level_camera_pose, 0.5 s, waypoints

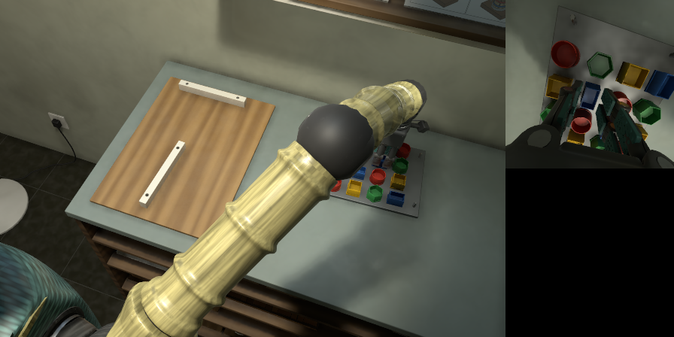R 373 1040 770, 0 100 1, -29 1 -96, 35. Base. Camera 1091, 1 82 57, 100 -1 0
R593760442500600501471501404035 B500500500

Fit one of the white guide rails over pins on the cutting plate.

R583752441500600500481500402030
